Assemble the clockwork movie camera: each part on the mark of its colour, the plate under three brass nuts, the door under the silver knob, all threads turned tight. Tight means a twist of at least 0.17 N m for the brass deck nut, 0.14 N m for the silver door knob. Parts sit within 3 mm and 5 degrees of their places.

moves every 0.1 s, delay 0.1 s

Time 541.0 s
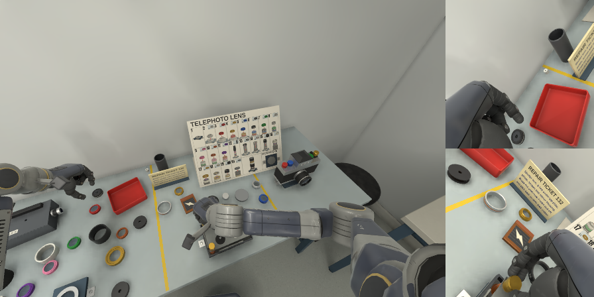C545 R482658316500600500441500581011t510533624i525558624m510559625r490543556l478542551e577612294 L387628331500600500494500400021t515478625i515428626m506456574r490460566l479461560e391614238

Rt512533485i496486494m498483491
R500499500500504500500t511534484i496482492m504492496e496501502
R499499499500508500500t509535483i496479491
R497499497500508500500
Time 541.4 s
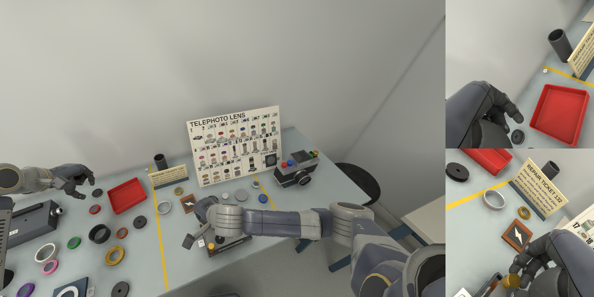C545 R482657316500600500445500583008t516533624i523562625m506552622r490543556l478542551e575612294 L386627331500600500494500400021t515478625i515428626m506456574r490460566l479461560e390614238

R497499497501508500500
R497499497500509500500
R497499498500509501500t504535482m499494497
hold
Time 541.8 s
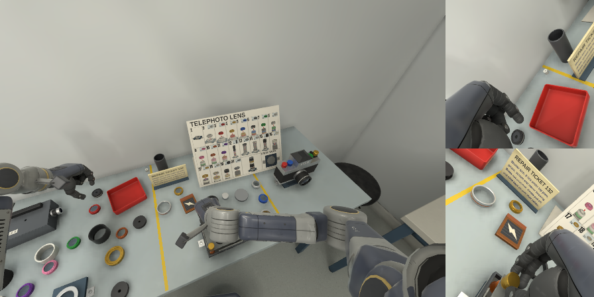C545 R482657316501600500456501590008t517534624i521562626m506551622r490543556l478542551e572616293 L387627331500600500494500400021t515478625i515428626m506456574r490460566l479461560e390614238

R497499498500502500500
hold
Rt504534483i499476490m501494497
hold
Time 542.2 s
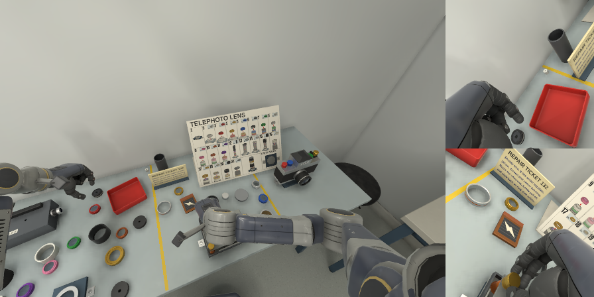C545 R482657316501600500459501591008t516534624i520563626m505551623r490543556l478542551e571616293 L387627331500600500494500400021t515478625i515428626m506456574r490460566l479461560e390614238

hold
hold
R499500499500500500500
hold
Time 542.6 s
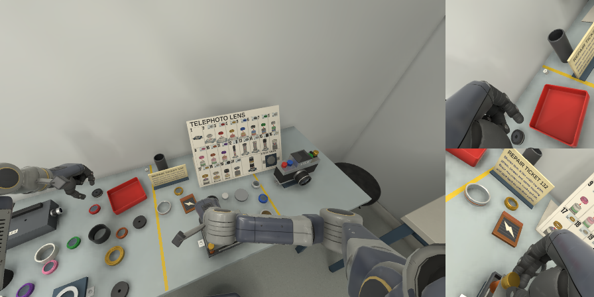C545 R482657316501600500460501591008t515534624i518562625m506551623r490543556l478542551e571616292 L386627331500600500494500400021t515478625i515428626m506456574r490460566l479461560e390614238

R499499499t503534483i502476490m500495498
hold
R500500499
Ri503476489m500497498
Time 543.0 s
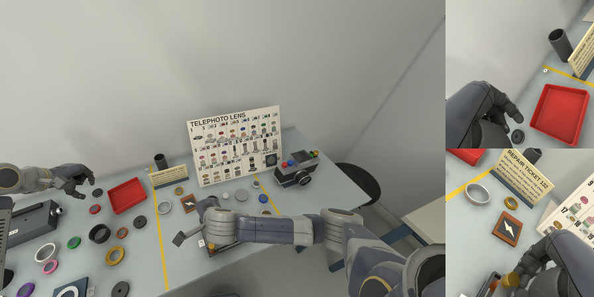C545 R483657316501600500460501592004t512537623i517562625m506550622r490543556l478542551e572616292 L387627331500600500494500400021t515478625i515428626m506456574r490460566l479461560e390614238

Rt509527486i503483493m499488493
Rt508521488i502486494
Ri499485494
hold
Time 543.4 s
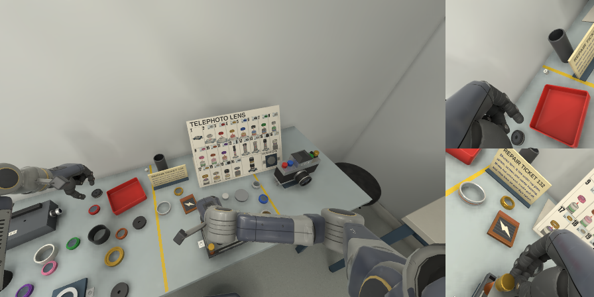C545 R483657317501600501461500592000t513550618i522556624m507555624r490543556l478542551e572616291 L387627330500600500494500400021t515478625i515428626m506456574r490460566l479461560e390614237

hold
Ri497484493
Rt506516489m497485492
Rt504505495i498492496m498493496r500499502l500499501
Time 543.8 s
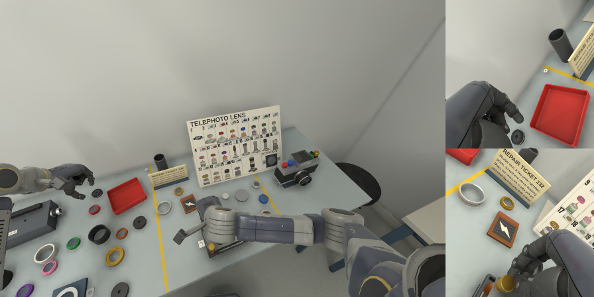C545 R483657317501600501461500592000t514551618i526555624m507555625r490543556l478542551e572616291 L387627330500600500494500400021t515478625i515428626m506456574r490460566l479461560e390614237

Rt502483504i497505500m500508501r500499503l501498505
Rt500467510i498512501m501524507r500498506l500499505
Rt500467509i499512500m501522505l500499504
Rt499466509i499510500m502513501
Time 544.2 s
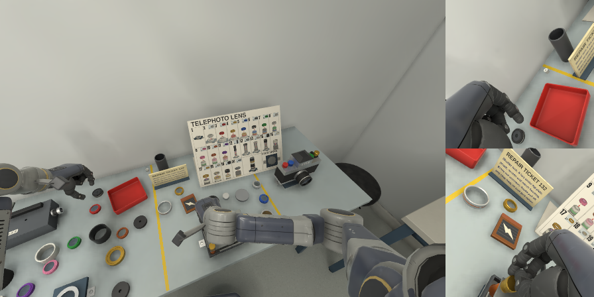C545 R483657316500600501460500592000t517552614i524561625m504559624r490541559l479540555e572616292 L387627331500600500494500400021t515478625i515428626m506456574r490460566l479461560e391614238

R503505499t498470508i499504500m502504500r500500502l500500502
Rt497471507r500500502
Rt498494502r500500502l501500502
Rt499506500r500500502
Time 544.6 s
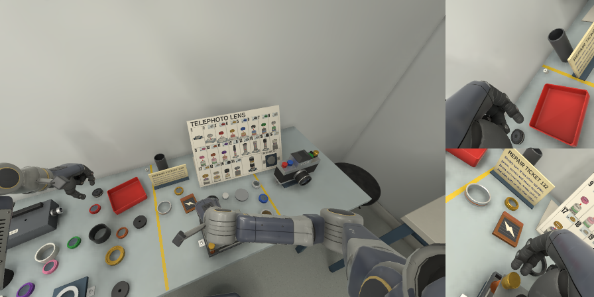C545 R483657316501600500460501591042t516514624i524570625m506571626r490541563l478540558e572616292 L387627331500600500494500400021t515478625i515428626m506456574r490460566l479461560e390614238

Rt500509500r500500502
Rt500507500m500499500r500500502l500499501
R501499499
R499496499
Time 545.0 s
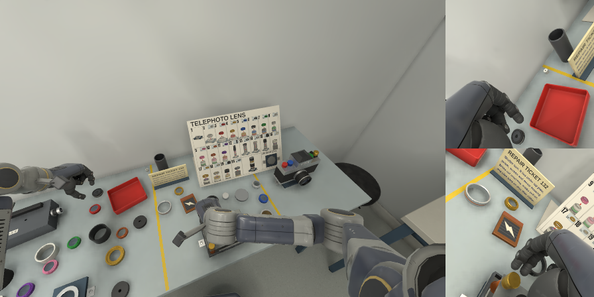C545 R483657316501600500460501591034t515522624i524570625m506571626r490541565l479539559e572616292 L387627331500600500494500400021t515478625i515428626m506456574r490460566l479461560e390614238

R497493499500498501500
R498494499500491501500
R500496499500484500500
R501496499500476500500
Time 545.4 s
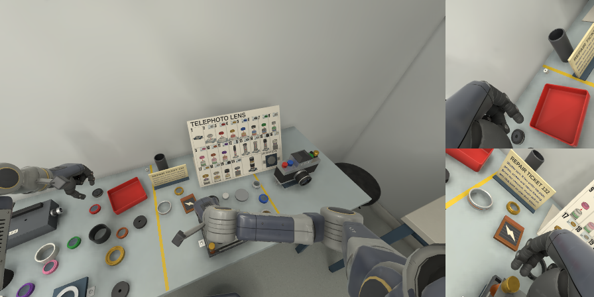C545 R482655316500600500451500587031t515524624i524570625m506570626r490541566l478539560e574613294 L387627331500600500494500400021t515478625i515428626m506456574r490460566l479461560e391614238

R501495499500469500500e523471515
R502495499500467500500e522464519
R502495499500469501500e517463519
R501496499500474501500e511469516
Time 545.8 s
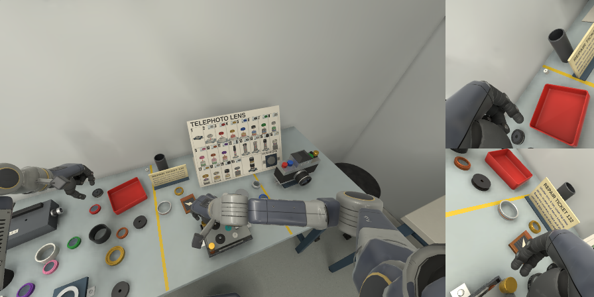C545 R481654316501600500421501562031t515524624i524570625m506570626r490541566l478539560e581604299 L387627331500600500494500400021t515478625i515428626m506456574r490460566l479461560e390614238

R500496500500482500500e505477512
R500498499500491500500e502488506
hold
hold
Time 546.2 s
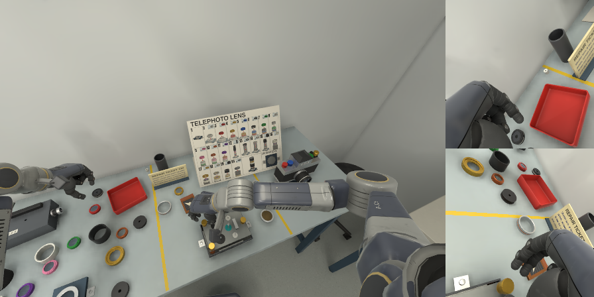C545 R481652316501600500407500537031t515524624i524570625m506570626r490541566l478539560e584593304 L387627331500600500494500400021t515478625i515428626m506456574r490460566l479461560e390614238

hold
R502504499
R502509499
R501510499
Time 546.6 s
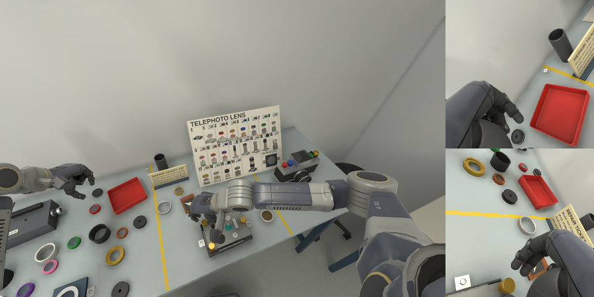C545 R482654316501600500407500537031t515524624i524570625m506570626r490541566l478539560e584594304 L387627331500600500494500400021t515478625i515428626m506456574r490460566l479461560e390614238

R501509499
R501505499
hold
hold
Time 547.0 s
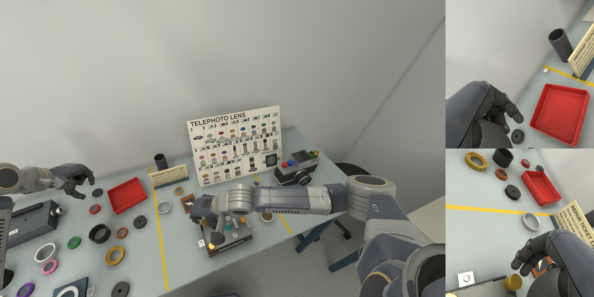C545 R482657316501600500407500537031t515524624i524570625m506570626r490541566l478539560e584596303 L387627331500600500494500400021t515478625i515428626m506456574r490460566l479461560e390614238

Rt500504500i500496500m500494500
hold
Rt500504500i500496500m500494499
R501500499t500504500i500496500m500494499
Rt500504500i500496500m500495500
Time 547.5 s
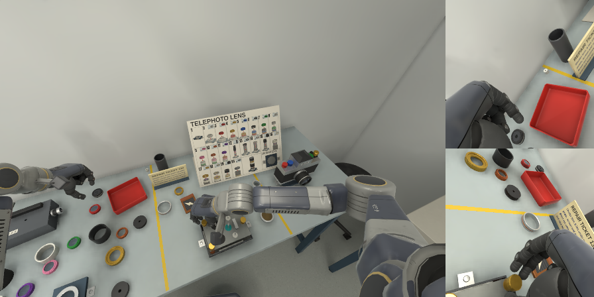C545 R482657316501600500407500537022t515528624i524566625m506563625r490541566l478539560e584596303 L387627331500600500494500400021t515478625i515428626m506456574r490460566l479461560e390614238

Rt500504500i500496500m500496500
Rt500504500i500496500m500501500
Rt499500500i500495500
Rt500507498i499497499m500496498
